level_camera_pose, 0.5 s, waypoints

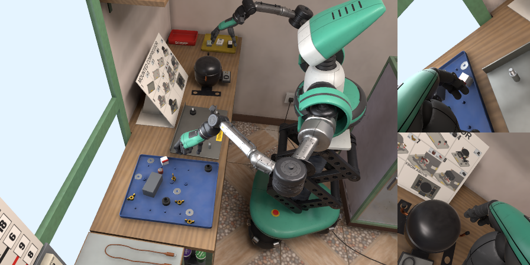R 130 806 1392, 0 100 0, -97 1 26, 96, tips 15 -12 123, 21 106 124, 4 106 125, -13 107 122, -28 104 102. L -38 968 806, -4 100 -2, 100 4 -4, 57, tips 15 -10 124, 24 -83 126, 6 -83 125, -10 -40 66, -21 -39 59. Base. Camera 1848, 0 73 69, 100 0 0
R533702598500600500403501526096t500500500i500500500m500500500r500500500l500500500 L490742452496600498600504496057t500500500i500500500m500500500r500500500l500500500 B500500500

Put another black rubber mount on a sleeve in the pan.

L470748405500600500593500536057i500501500
